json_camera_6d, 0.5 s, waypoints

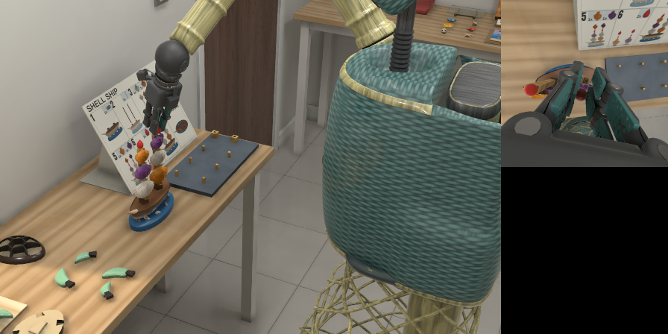R -262 -121 1896, -29 66 69, 71 -33 62, 16. Base. Camera 1134, 2 -86 -50
{"arm": {"position": [-0.262, -0.121, 1.896], "rotation": [-0.639, -0.670, 0.378, 0.713, -0.332, 0.617], "gripper": 0.016}, "base": [0.000, 0.000, 0.000]}

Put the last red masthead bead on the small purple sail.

{"arm": {"position": [-0.273, -0.129, 1.912], "rotation": [-0.639, -0.669, 0.378, 0.713, -0.332, 0.617], "gripper": 0.000}, "base": [0.000, 0.000, 0.000]}
